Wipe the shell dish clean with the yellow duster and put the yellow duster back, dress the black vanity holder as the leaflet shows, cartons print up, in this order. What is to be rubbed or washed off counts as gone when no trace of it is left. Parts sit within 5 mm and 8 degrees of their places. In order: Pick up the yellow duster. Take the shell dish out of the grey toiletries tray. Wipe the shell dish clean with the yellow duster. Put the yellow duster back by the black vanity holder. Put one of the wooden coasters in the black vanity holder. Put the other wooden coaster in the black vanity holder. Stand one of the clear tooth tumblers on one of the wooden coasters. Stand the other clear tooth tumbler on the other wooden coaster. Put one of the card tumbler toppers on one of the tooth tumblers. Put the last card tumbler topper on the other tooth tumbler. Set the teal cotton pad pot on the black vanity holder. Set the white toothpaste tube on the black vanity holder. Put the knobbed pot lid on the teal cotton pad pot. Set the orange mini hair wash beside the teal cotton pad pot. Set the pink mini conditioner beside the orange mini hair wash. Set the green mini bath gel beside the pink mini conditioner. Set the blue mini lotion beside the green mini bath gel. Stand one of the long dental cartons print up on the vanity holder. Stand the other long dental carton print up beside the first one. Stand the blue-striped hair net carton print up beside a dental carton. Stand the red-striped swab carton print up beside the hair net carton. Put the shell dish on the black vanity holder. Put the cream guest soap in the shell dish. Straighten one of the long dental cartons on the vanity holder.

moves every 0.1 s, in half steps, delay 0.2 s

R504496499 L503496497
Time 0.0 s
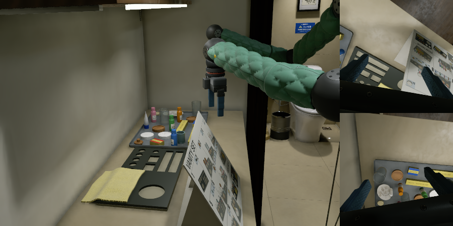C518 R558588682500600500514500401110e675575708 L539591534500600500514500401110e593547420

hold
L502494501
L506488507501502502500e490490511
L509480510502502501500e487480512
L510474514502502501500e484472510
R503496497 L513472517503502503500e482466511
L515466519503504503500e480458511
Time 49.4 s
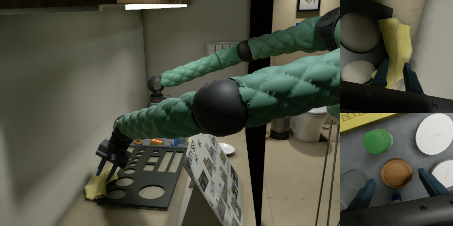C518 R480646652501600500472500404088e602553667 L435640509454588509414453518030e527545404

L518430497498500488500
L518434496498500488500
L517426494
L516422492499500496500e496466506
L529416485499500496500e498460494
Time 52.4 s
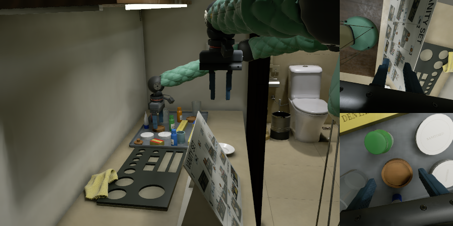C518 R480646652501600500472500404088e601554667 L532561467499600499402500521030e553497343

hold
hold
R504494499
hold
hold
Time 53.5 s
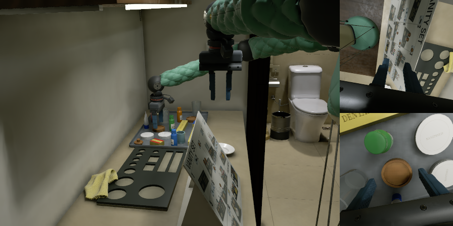C518 R480646652500600500472500404088e602553667 L532561467501600500402501521030e554498343

R501514497500500500495
R503506497
hold
R501496497501500502492
hold
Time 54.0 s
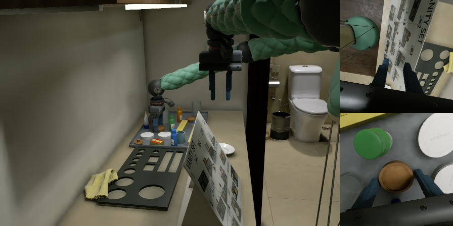C518 R480651651500600500473500404076e601555666 L532561467501600500402501521030e554498343

R504496499500500500492
hold
R502494499
R501482497
R500468496500500500492
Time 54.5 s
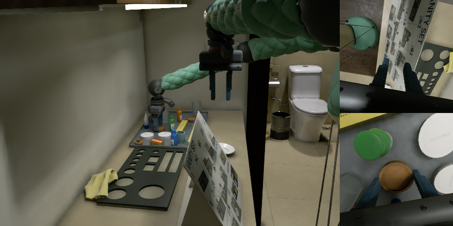C518 R480651651500600500473500404066e601555666 L533561467500600500402501521030e554498343

R501446487
R498430471500498500500 L503496497
R492442443500494500500
R487466415500492500500
R482484400500492500500e452518473
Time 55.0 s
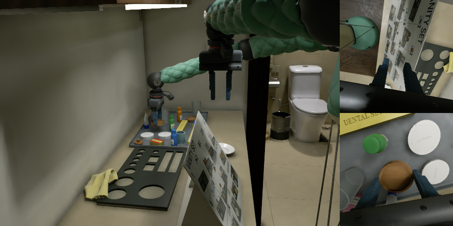C518 R479639647499600500474500404066e602552668 L533561467501600500402501521030e554498343

R481492398500490500500
R482498396500490500500 L502498499
R483498397500492500500
R483496397500492500500
R484494395500490500500e440524459
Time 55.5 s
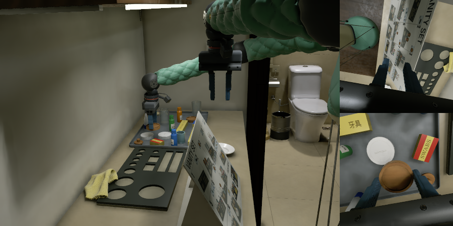C518 R474637618500600501483500402066e592556661 L532561467501600500402501521030e553498343

R484496395500490500500e438524455
R484496399500492500500e439526452
R482498396500490500500e438526449
R483496397500490500500
R483496397500492500500
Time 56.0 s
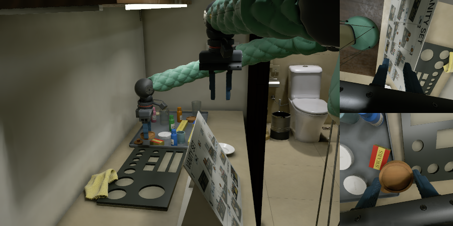C518 R470637592500600501491501400066e581560654 L532561467500600500402501521030e554498343

R484496399500492500500
R483496397500490500500
R483496397500490500500e439518435
R483496397498492501500e438516431
R483496397500492500500e441518428
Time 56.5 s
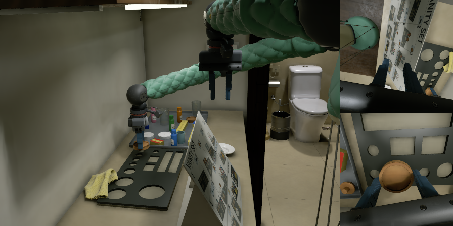C518 R464637564500600501499501400066e568566641 L532561467501600500402501521030e553498343

R484498399500490500500e444520425
R484496399501490502500e445518422
R483496397501492502500e444516419
R484496399500492500500e445512416
R485496397500490500500
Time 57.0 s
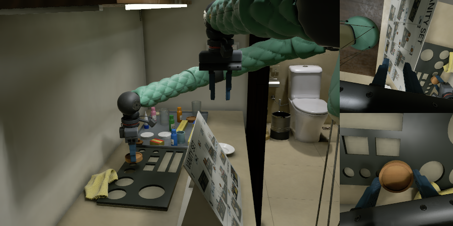C518 R459637536500600501508501400066e554570624 L532561467501600500402501521030e553497343

R483496397501490502500
R484498399500492500500
R484498401498492501500
R485502409499492503500e463508412
R488510423501494502500e467504418
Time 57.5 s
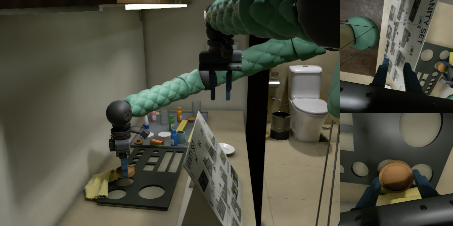C518 R454637508501600501516500401066e542572603 L532561467501600500402501521030e553497343

R495518457500496500500
R500522487
R501512502
hold
hold
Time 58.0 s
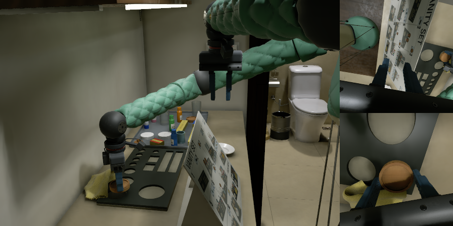C518 R452642494500600501521501402066e536574589 L532561466501600500402501521030e553497344

hold
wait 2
R503498501
R501500504
hold
hold
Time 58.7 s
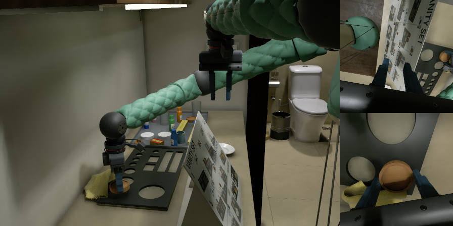C518 R451642495500600500521500402066e536575589 L532561467501600500402501521030e553497343

hold
R503498501
R504502500
R504506500
R504506499
R504506499
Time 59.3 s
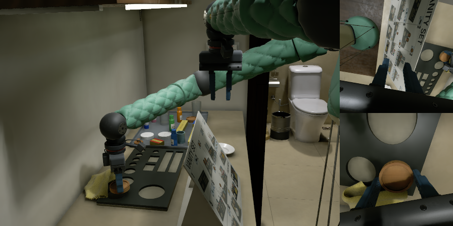C518 R452644495500600500521500402066e537575589 L532561467500600500402501521030e553497343

R502506499499500503500
R503506501
R504504500
R503504501
R500502500
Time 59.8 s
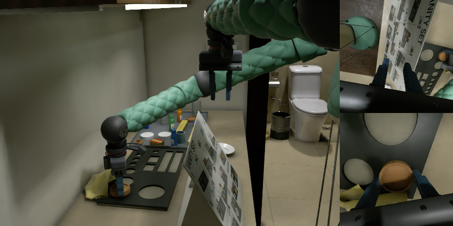C518 R452646495499600500521500402066e537577589 L532561467501600500402501521030e553497343

R496500501
R494498502
R493496503
R493496503
R493496503
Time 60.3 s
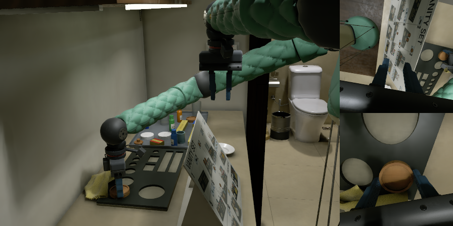C518 R451647495499600500520500402066e537577588 L532561467501600500402501521030e553497343

R493496503
R491496504
R491496504
hold
R503496501
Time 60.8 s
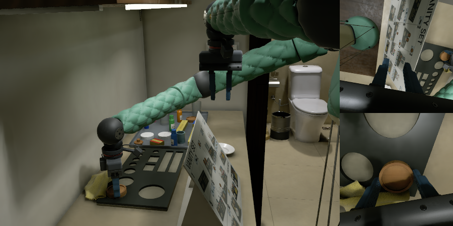C518 R448647495499600500521500402066e536576586 L532561467500600500402501521030e553497343

R506496500
hold
R504498500
R503500501
R503502501
